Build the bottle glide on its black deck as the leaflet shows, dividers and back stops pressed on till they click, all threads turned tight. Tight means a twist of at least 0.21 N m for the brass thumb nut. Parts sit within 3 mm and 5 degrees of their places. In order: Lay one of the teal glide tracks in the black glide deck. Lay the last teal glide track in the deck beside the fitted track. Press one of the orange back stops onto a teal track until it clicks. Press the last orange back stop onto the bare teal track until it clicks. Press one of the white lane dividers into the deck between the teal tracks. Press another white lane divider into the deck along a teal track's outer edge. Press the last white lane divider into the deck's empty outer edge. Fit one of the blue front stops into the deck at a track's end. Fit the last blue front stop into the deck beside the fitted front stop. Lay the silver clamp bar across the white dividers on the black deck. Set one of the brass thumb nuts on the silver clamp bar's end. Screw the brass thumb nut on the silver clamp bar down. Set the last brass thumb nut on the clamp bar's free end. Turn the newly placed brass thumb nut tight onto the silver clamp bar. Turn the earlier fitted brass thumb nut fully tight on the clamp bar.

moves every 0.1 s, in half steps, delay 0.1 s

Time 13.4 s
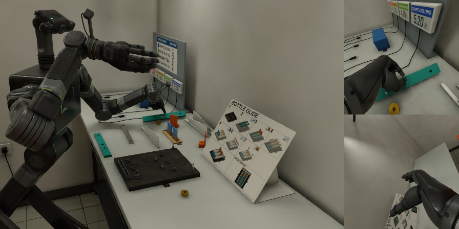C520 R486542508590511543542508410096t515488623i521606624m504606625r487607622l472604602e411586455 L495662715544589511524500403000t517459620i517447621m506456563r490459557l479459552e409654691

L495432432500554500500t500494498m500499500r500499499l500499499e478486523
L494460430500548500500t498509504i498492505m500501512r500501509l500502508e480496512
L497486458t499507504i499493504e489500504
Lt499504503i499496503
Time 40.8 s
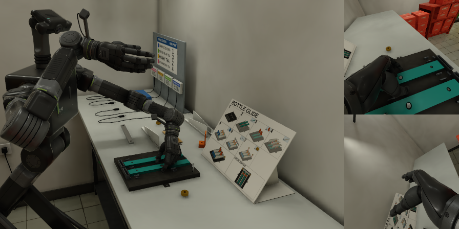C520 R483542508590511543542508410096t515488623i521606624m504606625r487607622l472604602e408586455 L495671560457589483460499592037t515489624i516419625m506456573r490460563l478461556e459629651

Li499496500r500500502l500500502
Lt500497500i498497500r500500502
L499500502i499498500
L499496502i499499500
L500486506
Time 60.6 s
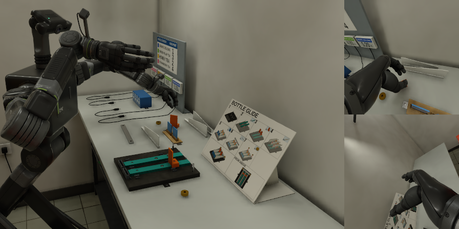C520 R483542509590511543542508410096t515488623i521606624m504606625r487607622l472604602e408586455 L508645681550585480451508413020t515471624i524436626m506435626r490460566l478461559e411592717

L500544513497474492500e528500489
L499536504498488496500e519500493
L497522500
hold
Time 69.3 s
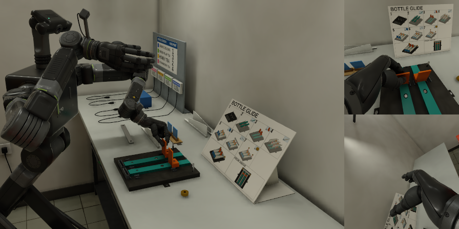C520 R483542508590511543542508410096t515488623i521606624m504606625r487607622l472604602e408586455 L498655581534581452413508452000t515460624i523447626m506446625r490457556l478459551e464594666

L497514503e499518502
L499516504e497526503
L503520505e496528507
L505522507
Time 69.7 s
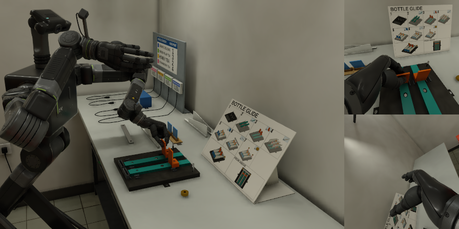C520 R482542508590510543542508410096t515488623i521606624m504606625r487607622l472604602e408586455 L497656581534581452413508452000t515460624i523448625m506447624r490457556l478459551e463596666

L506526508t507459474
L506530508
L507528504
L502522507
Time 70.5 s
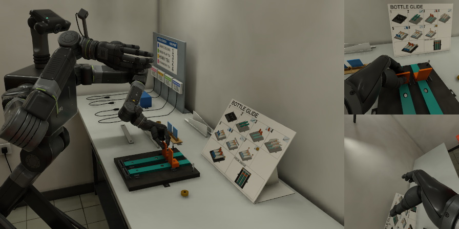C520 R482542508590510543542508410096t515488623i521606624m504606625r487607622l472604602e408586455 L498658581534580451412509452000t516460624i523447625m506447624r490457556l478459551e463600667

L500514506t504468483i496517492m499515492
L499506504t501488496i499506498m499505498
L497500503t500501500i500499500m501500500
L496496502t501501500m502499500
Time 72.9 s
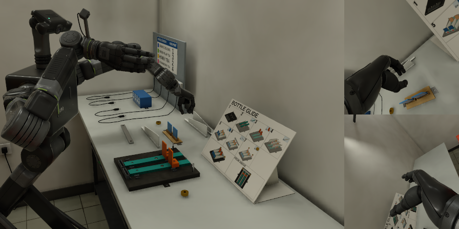C520 R483542508590511543542508410096t515488623i521606624m504606625r487607622l472604602e408586455 L526638643498597524408508461020t515470624i523436625m506436625r490460566l479461560e454574682

L539516586534502513500
L541516588534502513500
L543516592534502513500
L540522589532502512500e515518479
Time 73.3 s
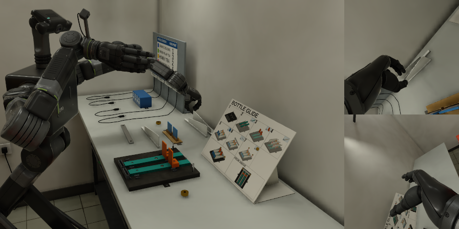C520 R483542508590511543542508410096t515488623i521606624m504606625r487607622l472604602e408586455 L533641660490589544407507464020t515470624i523436625m506436625r490460566l479461560e455576679

L536536581531502510500
L531550566528502508500e521550476
L520560544523502507500e522558474
L509564523519500506500
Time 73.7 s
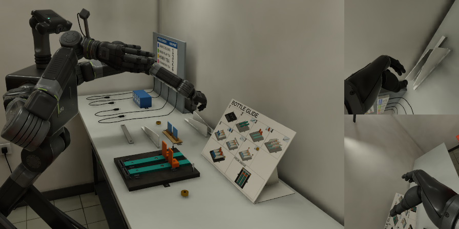C520 R483542508590511543542508410096t515488623i521606624m504606625r487607622l472604602e408586455 L541650677483576563406507466020t515470624i523436625m506436625r490460566l479461560e460586674

L502554507
L499540502504500501500
L497518500
L497506500
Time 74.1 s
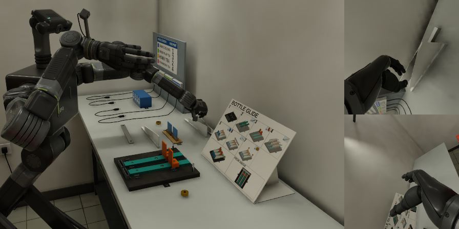C520 R483542508590511543542508410096t515488623i521606624m504606625r487607622l472604602e408586455 L541659678482573566406507467020t515470624i523436625m506436625r490460566l479461560e462591670

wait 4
L498498499
hold
L498498499
L498498499
hold
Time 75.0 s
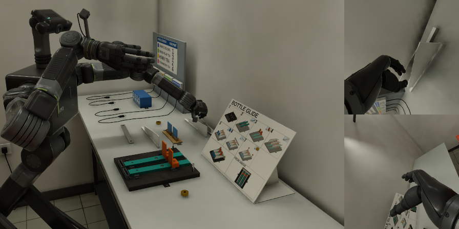C520 R483542508590511543542508410096t515488623i521606624m504606625r487607622l472604602e408586455 L541659678482573566406507467020t515470624i523436625m506436625r490460566l479461560e462592670

hold
hold
L497516500
L500534500
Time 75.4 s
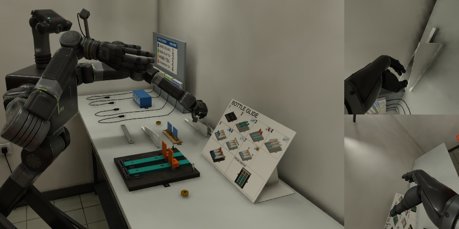C520 R483542508590511543542508410096t515488623i521606624m504606625r487607622l472604602e408586455 L541660678482573566406507467020t515470624i523436625m506436625r490460566l479461560e462593670

L500540500500502500500
L500532500
L497526500
L499518502t500497500i501501500m500503500
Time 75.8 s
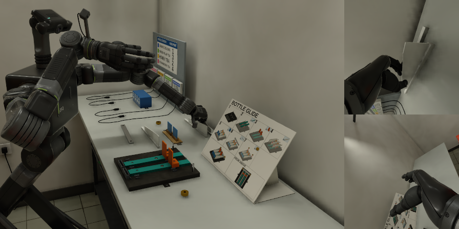C520 R483542508590511543542508410096t515488623i521606624m504606625r487607622l472604602e408586455 L542668678482573566406507467020t515470624i523436625m506436625r490460566l479461560e463597668

L499510502t500495500i501504500m500505500
Lm500505500
Lt500495500i500504500m500505500
L497498500t500496500i500504500m500505500
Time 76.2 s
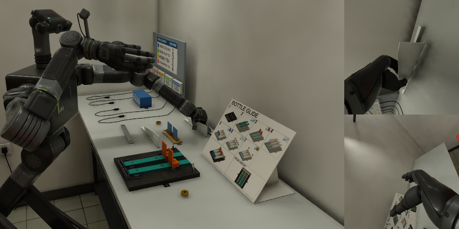C520 R483542508590511543542508410096t515488623i521606624m504606625r487607622l472604602e408586455 L542670678482573566406507467010t515465624i524439625m506441626r490460566l479461560e463599667

Lt500496500i500504500m500505500
Lt500496500i500504500m500506500
Lt500496500i500505500m500505500
Lt500499500m500501499
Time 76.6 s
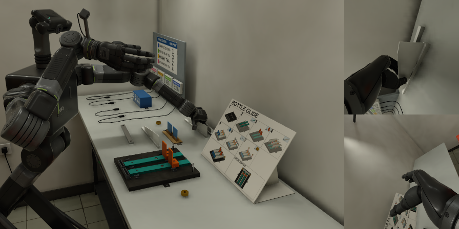C520 R483542508590511543542508410096t515488623i521606624m504606625r487607622l472604602e408586455 L542670678483573566406507467002t515462625i524444625m506446626r490460566l479461560e463598667

Lt500500499i499505500m500500499
Lt501490497i499503499m500506498
L499490502t503473488i497510495m499514493r500500497l500500498
L499484502t505460478i496517491m498520488l501500497
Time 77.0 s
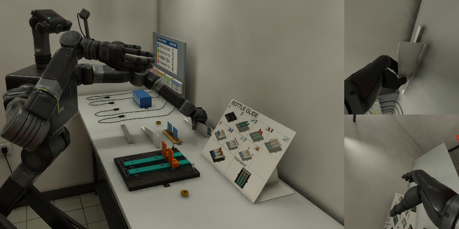C520 R483542508590511543542508410096t515488623i521606624m504606625r487607622l472604602e408586455 L542670678482573566406507467000t515461624i524447625m507447626r490460566l479461560e463598667

L497484500t506458474i495519489m496521486r500500497
L497492500t505459475r500500497l501499497
Li499521489r500500497
Lr500500497l500500498
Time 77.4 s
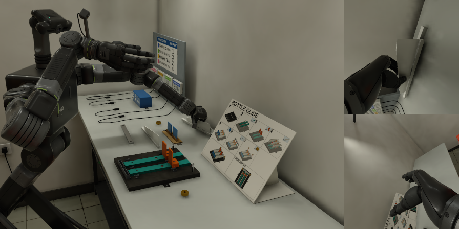C520 R483542508590511543542508410096t515488623i521606624m504606625r487607622l472604602e408586455 L542668678483573566406507467000t516459624i524446625m507449625r490460562l479460556e463597668

Li495519491r500500497l500500498
L497490495e498488499
L490474487498504499500r500499497l500499498e500474506
L485458471500510500500
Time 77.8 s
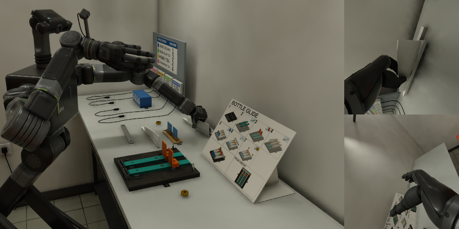C520 R483542508590511543542508410096t515488623i521606624m504606625r487607622l472604602e408586455 L541667677483573566406507468000t516459624i524447625m507449625r491460559l479460554e463597668

L474452457500516500500
L464450440499524502500i495519490r499499499l500499498
L459444428499532502500
L455442420499536502500
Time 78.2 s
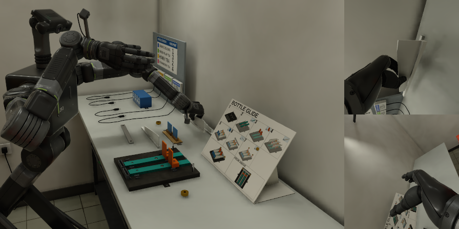C520 R483542508590511543542508410096t515488623i521606624m504606625r487607622l472604602e408586455 L536657667492573568402507481000t516459624i524447625m507449625r490459557l478459552e461588673

L454442416499538504500r500498499e482452521
L452442414499542504500e482452518
L452440414499544504500e483456514
L451444416499544504500e483464514
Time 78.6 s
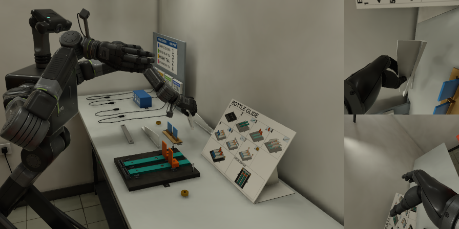C520 R483543508590511543542508410096t515488623i521606624m504606625r487607622l472604602e407585455 L528646649511573567401505511000t516459624i524447625m507449625r490457556l478458551e457578678

L452440417499544504500e484462510
L451444416500546503500e486464504
L451446413500546503500
L449458412502546504500t504460476
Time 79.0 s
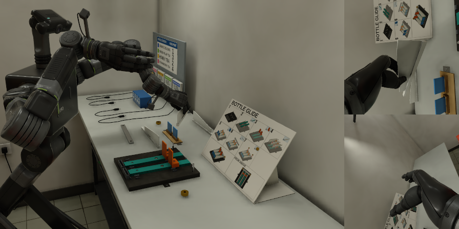C520 R483542508590511543542508410096t515488623i521606624m504606625r487607622l472604602e408586455 L519634631530574561409503542000t516459624i524447625m507449625r490457556l478458551e453571681

L447468408500548506500
L447486408502546504500e504482483
L449500406500546503500e509486474
L447510405500546503500
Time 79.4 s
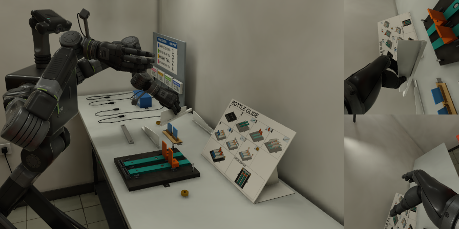C520 R483542508590511543542508410096t515488623i521606624m504606625r487607622l472604602e408586455 L509629611547574548428500570000t516459624i524447625m507449625r490457556l478458551e453566679

L446514406500544503500
L447512405500544503500
L449514406503542503500e522498453
L449514409503540503500e520494446
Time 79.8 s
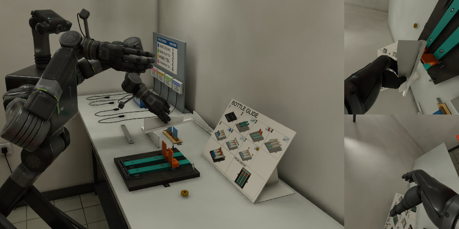C520 R483542508590511543542508410096t515488623i521606624m504606625r487607622l472604602e408586455 L499632591558575532454498589000t516459624i524447625m507449625r490457556l478458551e456566672

L450514410502538501500e520500446
L454516419499532502500e519508450
L462516433500526500500
L471522451502520501500
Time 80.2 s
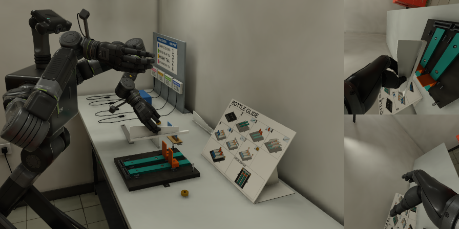C520 R483543508590511543542508410096t515488623i521606624m504606625r487607622l472604602e408586455 L489636572564575518477496597000t516459624i524447625m507449625r490457556l478458551e460566661

L482526469500512500500
L492520485
hold
Lt503460476i495518491m497521486
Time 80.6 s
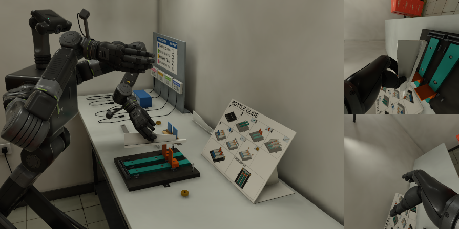C520 R483543508590511543542508410096t515488623i521606624m504606625r487607622l472604602e408586455 L486640565565575514484495599000t516459624i524447625m507449625r490457556l478458551e463570654

L497498503
hold
Li494516492
hold
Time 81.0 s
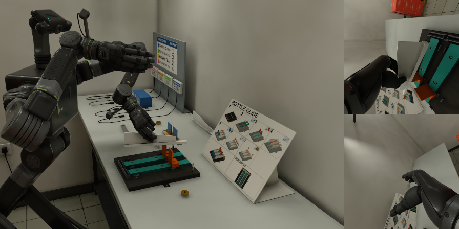C520 R483542508590511543542508410096t515488623i521606624m504606625r487607622l472604602e408586455 L486641566565575514484496599000t516459624i526448625m507448625r490457556l478458551e463570654

L499498504
hold
L499498504i493514493m497522485
hold
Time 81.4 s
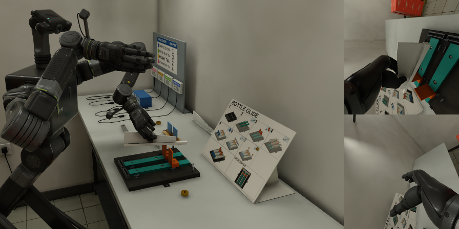C520 R483542508590511543542508410096t515488623i521606624m504606625r487607622l472604602e408586455 L486641566565575514484496599000t516459624i526448625m507448625r490457556l478458551e463570654

Li494516492
L497498503i496519490
hold
Lt504461477i498521489
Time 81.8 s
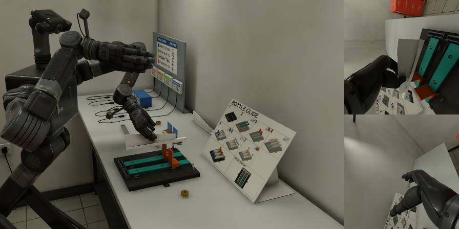C520 R483542508590511543542508410096t515488623i521606624m504606625r487607622l472604602e408586455 L486641566565575514484496599000t515459624i522446625m506449625r490457556l478458551e463570654

Lt503461477i496519490
hold
hold
L499498502498496499500
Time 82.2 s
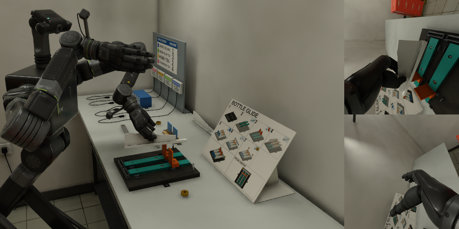C520 R483542508590511543542508410096t515488623i521606624m504606625r487607622l472604602e408586455 L486641566565575514484496599000t515459624i524447625m507449625r490457556l478458551e463570655

L500496500494490498500
L500496500493488496500
L500496503493488496500
hold
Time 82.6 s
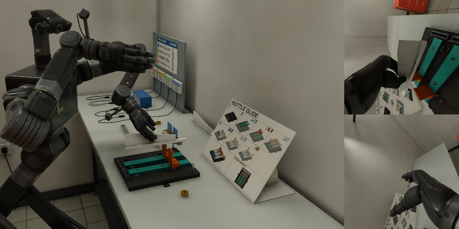C520 R483542508590511543542508410096t515488623i521606624m504606625r487607622l472604602e408586455 L487641566565574515478499598000t515459624i524447625m507449625r490457556l478458551e464572654

hold
L499498502
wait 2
L497502503501498498500
L497510503
